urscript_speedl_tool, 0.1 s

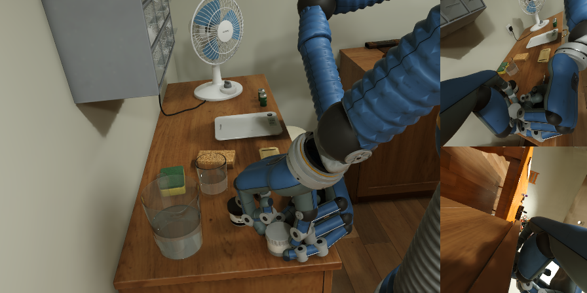R 78 563 559, -87 27 -41, 42 0 -91, 23, tips 27 41 198, 28 109 199, 11 72 101, -19 69 90. L 69 522 554, 0 100 0, 70 0 -71, 47, tips 27 -37 198, 43 -110 200, 11 -110 199, -18 -68 90. Camera 578, -5 50 87, 100 10 0

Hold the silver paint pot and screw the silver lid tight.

speedl(in_tool([0.000, 0.000, 0.000, 0.00, 0.00, 0.00]), a=5) # right
rq_move(241) # right
set_thumb([0.000, 0.000, 0.000]) # right
set_index([0.000, 0.000, 0.000]) # right
set_middle([0.000, 0.000, 0.000]) # right
set_ring([0.000, 0.000, 0.000]) # right
speedl(in_tool([-0.006, 0.008, -0.001, 0.00, 0.00, 0.58]), a=5) # left
rq_move(201) # left
set_thumb([0.000, 0.000, 0.000]) # left
set_index([0.000, 0.000, 0.000]) # left
set_middle([0.000, 0.000, 0.000]) # left
set_ring([0.000, 0.000, 0.000]) # left
